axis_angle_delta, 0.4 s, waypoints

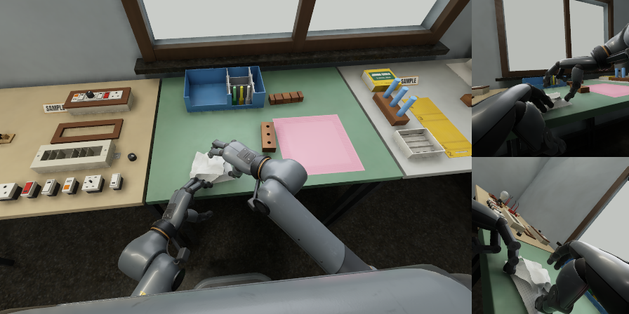R 469 0 825, 38 36 -85, 61 59 52, 64, tips 17 7 123, 27 87 125, 6 87 124, -13 40 67. L 375 53 784, 35 -64 -68, -89 -2 -45, 63, tips 17 -7 124, 27 -86 125, 6 -87 125, -13 -40 67. Base. Camera 121 -7 1363, 56 -5 -83, -9 -100 0

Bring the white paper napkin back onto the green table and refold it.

right position: 0.0 -0.1 -1.1; gripper: 6.4; thumb: 0.0 0.0 0.0; index: 0.0 0.0 0.0; middle: 0.0 0.0 0.0; ring: 0.0 0.0 0.0
left position: 0.1 0.0 -0.6; gripper: 6.3; thumb: 0.0 -0.1 0.0; index: 0.0 0.0 0.0; middle: 0.0 0.1 0.0; ring: 0.0 0.0 0.0
base: 0.0 0.0 0.0
